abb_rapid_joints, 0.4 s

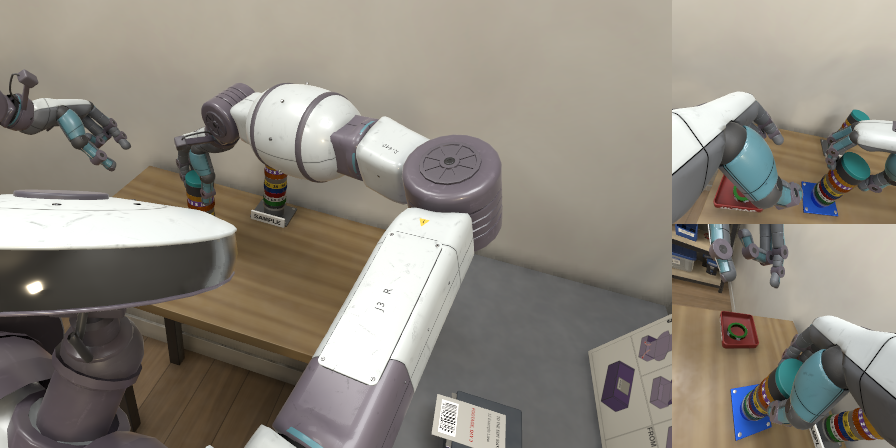R joints 146 1 -102 89 98 -44 21, 650 362 167, 0 0 -100, 36 93 0, 49, tips 22 22 153, 31 92 154, 6 92 154. L joints -23 68 78 126 88 -57 65, 567 508 231, 36 -61 -71, -84 -54 4, 44, tips 22 -14 153, 21 -102 155, 8 -54 92. Torso joints 294. Camera 16 -301 792, 71 36 -61, 53 -84 12
T_ROB_R: MoveAbsJ [145.7,0.8,-102.4,88.6,98.4,-43.9,21.1], vmax, fine, tool0;
T_ROB_R: g_MoveTo 49.0;
T_ROB_R: Set_thumb [21.8,22.5,153.1];
T_ROB_R: Set_index [30.8,91.7,154.1];
T_ROB_R: Set_middle [5.9,92.1,154.0];
T_ROB_L: MoveAbsJ [-23.1,68.1,78.4,126.0,87.6,-57.4,65.3], vmax, fine, tool0;
T_ROB_L: g_MoveTo 43.5;
T_ROB_L: Set_thumb [21.9,-14.2,153.2];
T_ROB_L: Set_index [21.2,-102.2,154.9];
T_ROB_L: Set_middle [8.4,-54.1,92.4];
Set_torso [294.5];

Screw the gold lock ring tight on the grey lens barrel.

T_ROB_R: MoveAbsJ [149.7,-2.8,-103.6,92.5,79.3,-56.6,67.5], vmax, fine, tool0;
T_ROB_R: g_MoveTo 34.4;
T_ROB_R: Set_thumb [23.6,47.3,148.0];
T_ROB_R: Set_index [29.8,76.1,151.0];
T_ROB_R: Set_middle [6.4,83.5,151.9];
T_ROB_L: MoveAbsJ [-23.0,68.3,78.7,125.9,87.6,-57.6,65.4], vmax, fine, tool0;
T_ROB_L: g_MoveTo 43.7;
T_ROB_L: Set_thumb [21.4,-14.3,153.2];
T_ROB_L: Set_index [21.2,-102.0,154.9];
T_ROB_L: Set_middle [8.4,-54.5,92.1];
Set_torso [291.9];
